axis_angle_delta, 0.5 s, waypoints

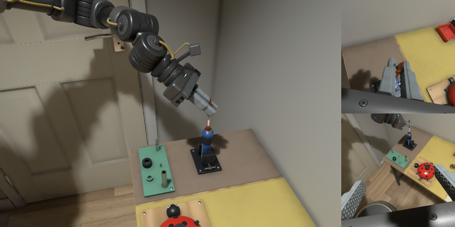R 396 -15 500, 24 73 -64, 96 -26 6, 110. L 626 409 196, 78 -5 -62, -6 -100 0, 9. Camera 682 -83 586, -24 73 -64, 96 29 -3

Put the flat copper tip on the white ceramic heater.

right position: 0.0 -0.1 -0.1; rotation: 0.01 0.00 1.00 0.1
left position: 0.0 0.0 -2.0; rotation: 0.07 -0.19 -0.98 0.4; gripper: 0.0
